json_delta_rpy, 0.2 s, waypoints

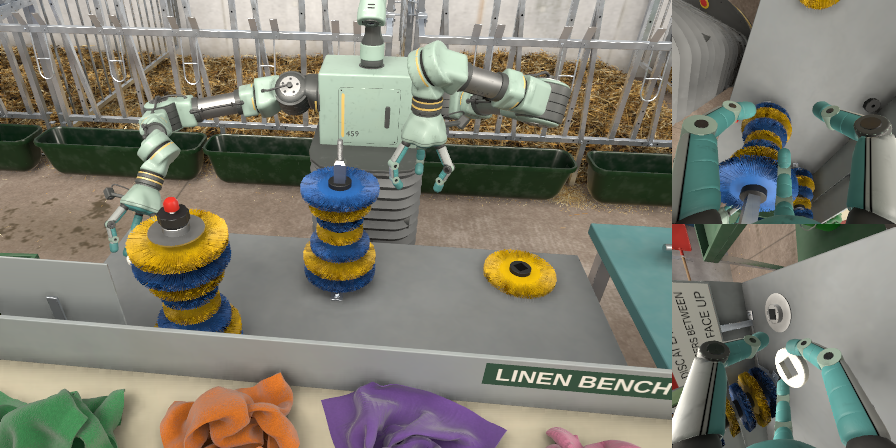R 546 -519 105, 69 -18 -70, -51 55 -66, 51, tips 0 -28 147, 9 7 148, -54 30 149. L 455 123 275, 1 -1 -100, 54 84 0, 73, tips 0 45 146, 38 -22 146, -39 -22 146. Base. Camera 1411 49 807, -82 -9 -57, -11 99 0

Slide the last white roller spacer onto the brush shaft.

{"right": {"position": {"x": -6.4, "y": 57.9, "z": 49.4}, "rotation": {"roll": 0.1, "pitch": 0.0, "yaw": 6.0}, "grip": 0.35, "thumb": {"thumb_x": 0.0, "thumb_y": -0.3, "thumb_z": -0.2}, "index": {"index_x": -1.6, "index_y": 0.2, "index_z": -0.7}, "middle": {"middle_x": 1.4, "middle_y": -0.8, "middle_z": 0.1}}, "left": {"position": {"x": -8.1, "y": 60.0, "z": -46.2}, "rotation": {"roll": 0.3, "pitch": 0.1, "yaw": 4.0}, "thumb": {"thumb_x": 0.0, "thumb_y": 0.3, "thumb_z": 0.0}, "index": {"index_x": -0.1, "index_y": -0.3, "index_z": -0.1}, "middle": {"middle_x": 0.4, "middle_y": 0.1, "middle_z": 0.0}}, "base": {"forward": 0.0, "left": 0.1, "turn_left": 0.0}}
